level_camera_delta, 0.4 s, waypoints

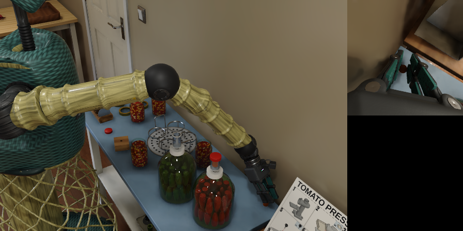R 359 1098 1060, 42 81 -41, -69 0 -72, 20. Camera 1911, -1 56 83, 100 2 0

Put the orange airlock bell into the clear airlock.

R488465503500499500480
